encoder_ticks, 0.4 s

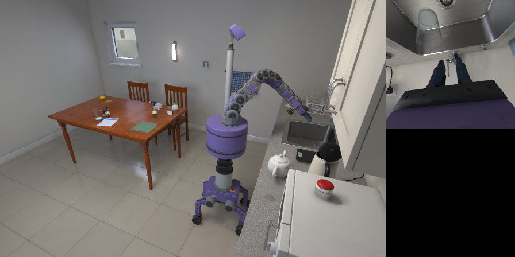R joints -13 15 -24 22 -31 6 93, 662 277 294, 72 -8 -69, 12 99 1, 28. Torso joints 169. Base. Camera 243 -1625 1078, -28 85 -45, 95 31 -2
1900,2215,1772,2295,1699,2111,3109,28,169,0,0,2048

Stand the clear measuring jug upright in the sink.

1845,2201,1795,2309,1716,2113,3086,28,169,0,0,2048
